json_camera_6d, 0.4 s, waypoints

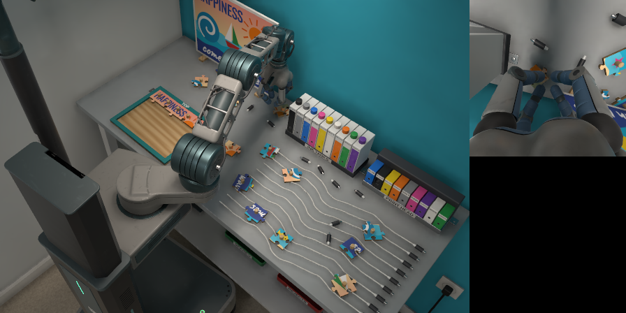R 141 -206 1722, -1 63 77, -36 -72 59, 22, tips 0 -21 157, 21 0 157, 0 21 157, -20 0 158. Base. Camera 1270, 1 -63 -77
{"arm": {"position": [0.141, -0.206, 1.722], "rotation": [-0.933, 0.273, -0.235, -0.360, -0.724, 0.588], "gripper": 0.022, "thumb": [0.000, -0.021, 0.157], "index": [0.021, 0.000, 0.157], "middle": [0.000, 0.021, 0.157], "ring": [-0.020, 0.000, 0.158]}, "base": [0.000, 0.000, 0.000]}

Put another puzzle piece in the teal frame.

{"arm": {"position": [0.177, -0.203, 1.731], "rotation": [-0.967, 0.194, -0.163, -0.253, -0.752, 0.609], "gripper": 0.023, "thumb": [0.000, -0.021, 0.158], "index": [0.021, 0.000, 0.157], "middle": [0.000, 0.021, 0.157], "ring": [-0.020, 0.000, 0.158]}, "base": [0.000, 0.000, 0.000]}
